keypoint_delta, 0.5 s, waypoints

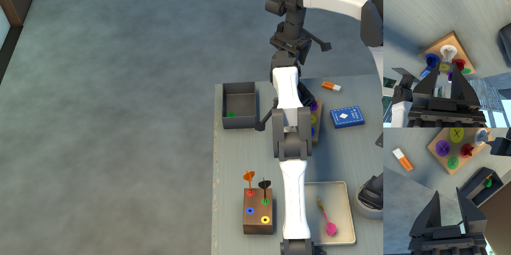R 187 1173 1252, -16 98 -12, -66 -20 -73, 40. L 138 1254 1086, 31 93 18, -52 1 86, 30. Camera 1323, -10 75 65, 99 13 0

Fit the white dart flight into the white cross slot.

R500500500499501499499501500 L500464500500500500500500500
